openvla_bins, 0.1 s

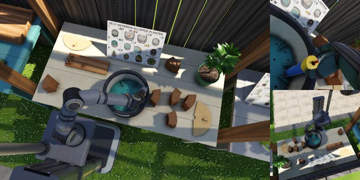R 46 26 1211, 1 29 96, 56 -80 23, 35, tips 13 16 105, 20 63 105, 6 63 105. Base. Camera 1395, 0 -28 -96

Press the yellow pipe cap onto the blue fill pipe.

128 128 130 128 128 128 62 128 128 128 128 128 128 128 128 128 128 128 128
